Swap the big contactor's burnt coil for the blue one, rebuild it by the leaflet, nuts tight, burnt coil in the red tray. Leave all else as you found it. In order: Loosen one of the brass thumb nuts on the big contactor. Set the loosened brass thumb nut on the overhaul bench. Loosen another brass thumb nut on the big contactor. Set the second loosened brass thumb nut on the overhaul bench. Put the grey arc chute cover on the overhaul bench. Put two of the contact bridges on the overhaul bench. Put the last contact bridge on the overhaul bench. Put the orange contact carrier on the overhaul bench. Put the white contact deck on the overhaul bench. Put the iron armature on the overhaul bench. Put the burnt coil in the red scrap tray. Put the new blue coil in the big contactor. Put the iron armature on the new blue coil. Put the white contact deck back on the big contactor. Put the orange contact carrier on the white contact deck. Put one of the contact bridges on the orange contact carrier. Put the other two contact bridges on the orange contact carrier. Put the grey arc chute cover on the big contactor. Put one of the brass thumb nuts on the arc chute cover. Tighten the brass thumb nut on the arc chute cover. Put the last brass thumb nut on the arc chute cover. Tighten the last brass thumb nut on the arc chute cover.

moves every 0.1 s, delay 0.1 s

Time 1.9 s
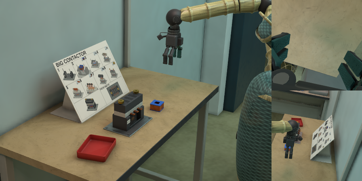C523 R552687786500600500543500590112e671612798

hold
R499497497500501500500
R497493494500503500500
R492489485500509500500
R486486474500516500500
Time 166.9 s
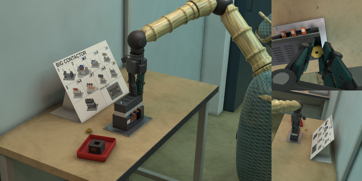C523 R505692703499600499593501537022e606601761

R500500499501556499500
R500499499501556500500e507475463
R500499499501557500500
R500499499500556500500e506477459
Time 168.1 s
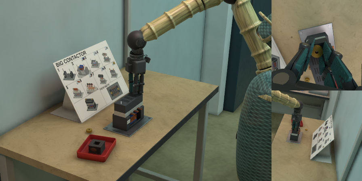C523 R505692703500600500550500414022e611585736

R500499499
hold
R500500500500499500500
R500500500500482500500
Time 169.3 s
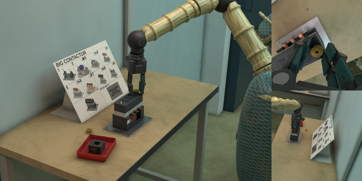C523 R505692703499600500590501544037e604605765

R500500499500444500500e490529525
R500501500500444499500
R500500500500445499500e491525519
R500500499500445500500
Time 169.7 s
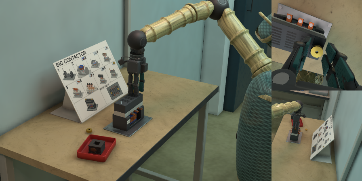C523 R505692703500600500527500596037e600616775

R500501500500444500500e491526516
R500500500500444500500
R500500499500445500500e491524513
R500499499500445500500
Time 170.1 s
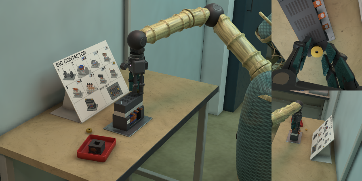C523 R505692703500600500455500589037e598624780

R500501500500446500500e492523510
R500501500500447500500
R500500499500447500500e492521507
R500499499500447500500
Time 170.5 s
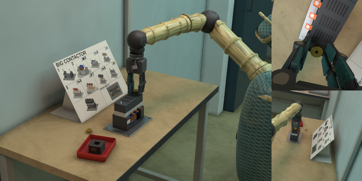C523 R505692703500600500402500520037e594636785

R500501499500447500500e492520506
R500500500500448500500
R500500500500463500500e494514503
R500500500500484500474
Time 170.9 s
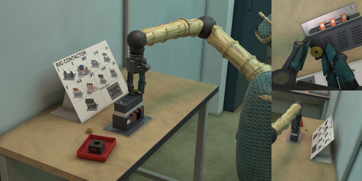C523 R505692703500600500412500452037e591642786

hold
hold
R500500499
hold
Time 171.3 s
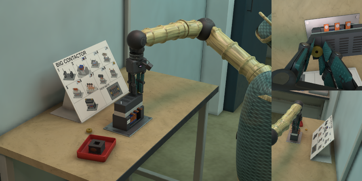C523 R505692703500600500420500440022e591643787

R500500499500516500500
R500500499500537500500e504487496
R500500499500549500500e505484495
R500500499500553500500e506482494
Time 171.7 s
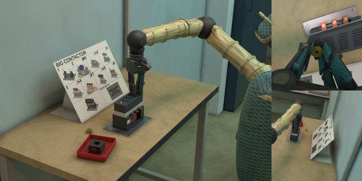C523 R505692703500600499404500472022e592639786

R500500499500553500500
R500500499500553500500e507480492
R500500499501553500500e506481492
R500500499500553499500
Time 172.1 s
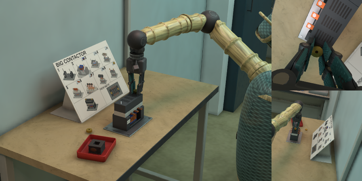C523 R505692703500600499413500549022e596630783

R500500499500553500500e507479489
R500500499500554500500
R500500499500555500500e507477486
R500500499500555500500e507477486
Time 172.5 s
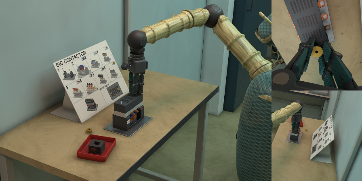C523 R505692703500600499476501597022e599620778

R500500499500555499500e507477484
R500500499500556499500e508476481
R500500499500556500500e508475479
R500500499501556500500e508474477
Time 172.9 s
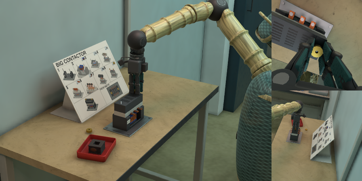C523 R505692703500600499546501589022e602613772

R500500499501557500500
R500500499500558500500e508472471
R500500499500559500500e508474469
R500500499500558499500e507474466
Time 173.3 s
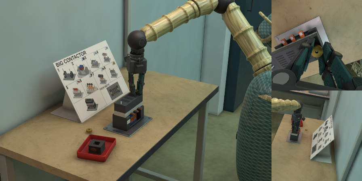C523 R505692703499600500599501512022e607598758

R500500499501558499500e507474462
R500500499501559499500
R500500499501558500500e506476457
R500500499501543500500
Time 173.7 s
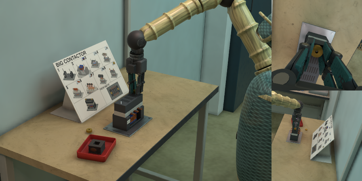C523 R505692703500600500580500440022e609590746

R500500499501519500500
hold
R500500500500500500500
R500500499500500500515
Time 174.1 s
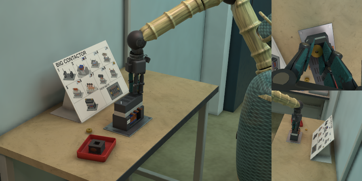C523 R505692703500600500551500414022e610586737

hold
hold
hold
hold
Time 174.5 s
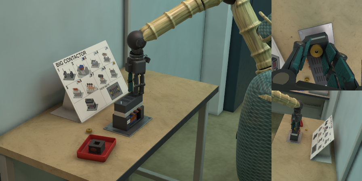C523 R505692703500600500551500414037e610586737

R500499500500484500500
R500500500500461500500e496516531
R500501501500447500500
R500501501500442500500e493526542
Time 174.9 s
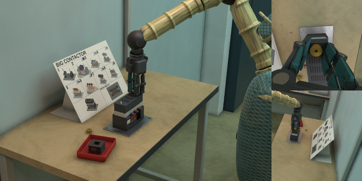C523 R505692702500600500572500431037e609589743

R500499499500442500500
R500500500500442500500e491527536
R500500500500442500500e490529534
R500500500500442500500
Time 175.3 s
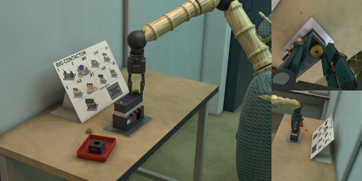C523 R505692703499600500598500521037e605603763

R500500500500442500500e491528526
R500500499500443499500
R500501500500444499500e490527521
R500500499500445500500e490527520
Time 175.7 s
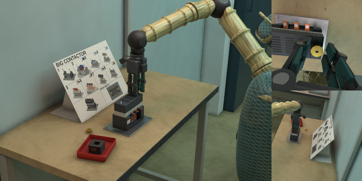C523 R505692703500600500547500588037e601614773

R500500499500445500500
R500501500500445500500e491525515
R500501500500445500500
R500501500500446500500e491524512
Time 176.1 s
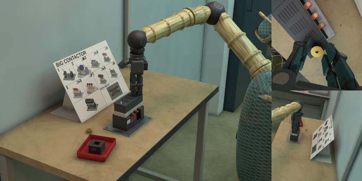C523 R505692703500600500467500594037e598625780

R500499499500447500500
R500500499500447499500e491522509
R500500500500447499500
R500501500500447500500e492521508
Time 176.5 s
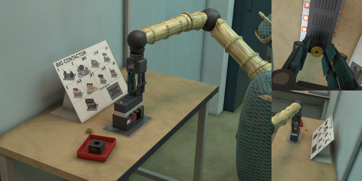C523 R505692703500600500414500551037e595632783

R500500499500447500500
R500500499500447500500e492520506
R500500499500447500500
R500501500500459500500e495515504
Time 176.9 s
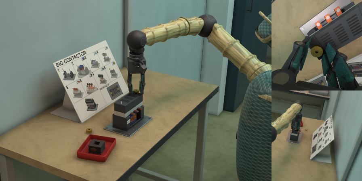C523 R505692703500600500407500464037e591642787

R500500500500480500500
R500500500500495500474
hold
hold
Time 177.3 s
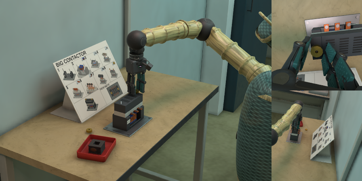C523 R505692703500600500420500440027e590644787

hold
R500500499500512500500
R500500499500533500500e504489497
R500500499500548500500e505486496
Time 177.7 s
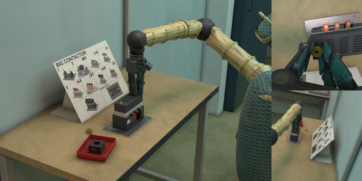C523 R505692703500600500412500452022e591641787

R500500499500552500500
R500500499500553500500e507481494
R500500499500553500500
R500500499500553500500e507481492
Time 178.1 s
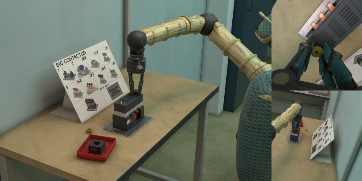C523 R505692703500600499404500528022e595633784

R500500499500553500500
R500500499500553500500e506480490
R500500499500554499500
R500500499500555499500e507478487
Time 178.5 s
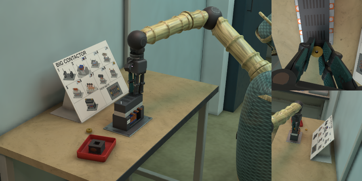C523 R505692703500600499453500588022e598624780

R500500499500555500500e507478486
R500500499500555500500e507477485
R500500499500555500500
R500500499500555500500e508475480
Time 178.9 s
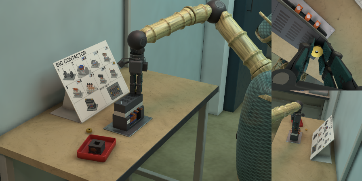C523 R505692703499600499533501594022e601614773

R500500499500556499500e508476479
R500500499500557499500e508475476
R500500499501558500500e508473473
R500500499501559500500
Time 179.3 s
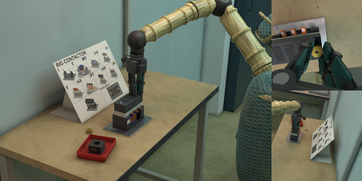C523 R505692703500600499593501538022e605603763

R500500499500559500500e508472466
R500500499501558499500e507475465
R500500499501558499500
R500500499501558500500e507476458
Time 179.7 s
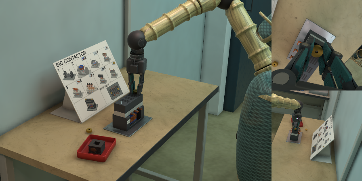C523 R505692703500600500588500453022e609591748

R500500499501547500500
R500499499500524500500
hold
hold
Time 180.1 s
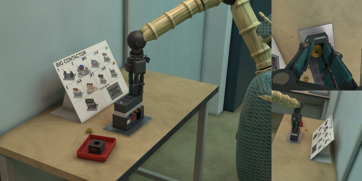C523 R505692703500600500551500414022e610586738

R500499500500500500515
hold
hold
hold
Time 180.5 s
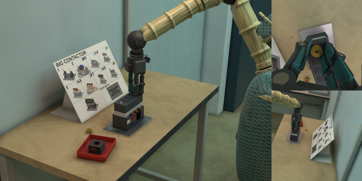C523 R505692703500600500550500414037e610586738

R500501500500497500500
R500500499500478500500e497508517
R500500499500456500500e494517533
R500500501500446500500e493523539
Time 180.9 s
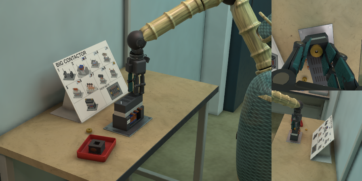C523 R505692703500600500561500421037e610588741

R500501501500444500500e492525539
R500500499500444500500e492526536
R500500499500444500500e491527533
R500500500500444500500
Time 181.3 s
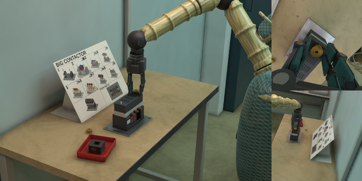C523 R505692703500600500600500492037e607598758

R500500500500443500500e491527527
R500500499500444500500
R500501500500444500500e490528523
R500500499500443500500
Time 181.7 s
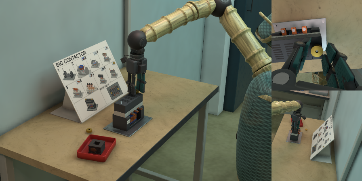C523 R505692703499600500564500576037e602612772

R500500500500444499500e490527519
R500500499500445499500
R500501500500446500500e491525515
R500500500500446500500
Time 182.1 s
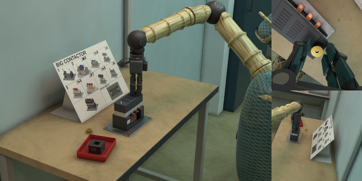C523 R505692703500600500496500600037e599620777

R500501500500446500500e491523511
R500501499500447500500e491524511
R500500500500447500500
R500500500500447500500e492520507
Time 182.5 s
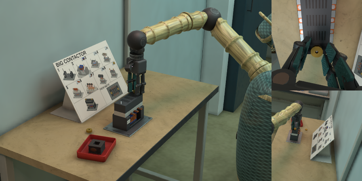C523 R505692703500600500419500559037e595632784

R500500499500446500500
R500501499500446500500e492520506
R500500499500446500500e492520506
R500500500500446500500e492520505
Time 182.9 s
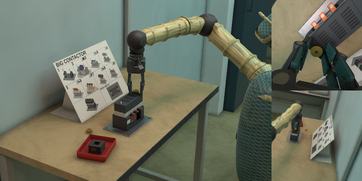C523 R505692703500600500402500482037e592641786

R500500500500447500500
R500500500500455500500e494515503
R500500499500475500500
R500500499500493500474
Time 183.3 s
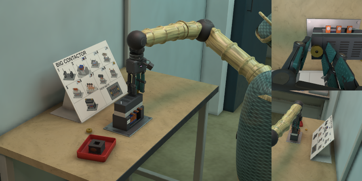C523 R505692703500600500437500423037e589647788

hold
hold
hold
R500500500500508500500
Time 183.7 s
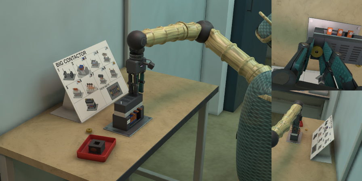C523 R505692703500600500438500421023e589647788

R500500500500529500500e503491498
R500500499500546500500
R500500499500552500500e506483495
R500500499500553500500
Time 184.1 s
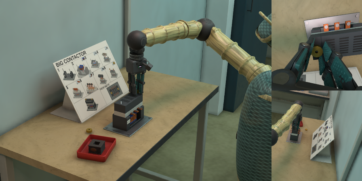C523 R505692703500600500409500459022e592641787

R500500499500553500500e506483494
R500500499500553500500
R500500499500553500500e506481493
R500500499500553500500e506481492
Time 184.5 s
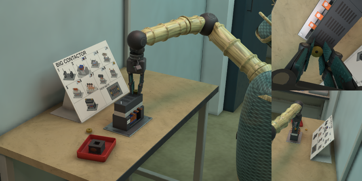C523 R505692703500600499407500537022e595633784

R500500499500553499500e506480491
R500500499500555499500e507479489
R500500499500556500500e508478488
R500500499500555500500
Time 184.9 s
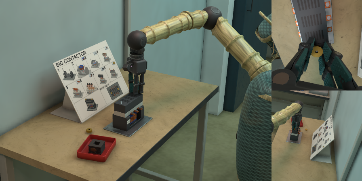C523 R505692703500600499453501588022e597626781

R500500499500555500500e508476485
R500500499500556500500e507477485
R500500499500556500500
R500500499500556499500e508474480
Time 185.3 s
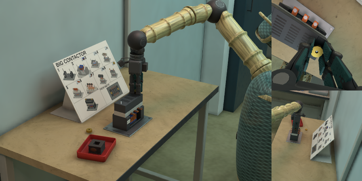C523 R505692703499600499534501594022e601616775

R500500499500556499500e507476478
R500500499500557500500e508475475
R500500499501559500500e508473471
R500500499501560500500
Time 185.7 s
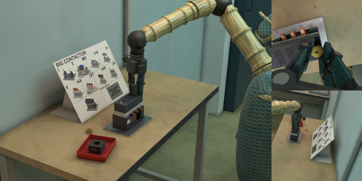C523 R505692703499600500592501539022e604605766

R500499499500561500500e508471465
R500499499500561500500e508474464
R500499499500556500500
R500499499501534500500e504486476
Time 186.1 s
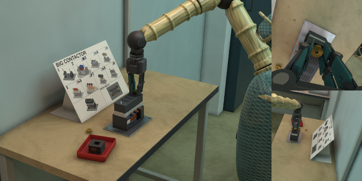C523 R505692703500600500589500454022e608594752

hold
R500499500500503500500
hold
R500499499500505500500e502495493
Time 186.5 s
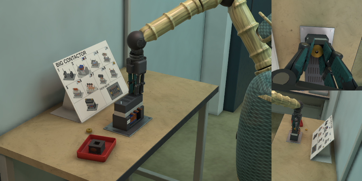C523 R505692703500600501572501431023e609590746

R500499499499517500500e505483467
R500499499500527500500e507475446
R500499499501521500500
hold
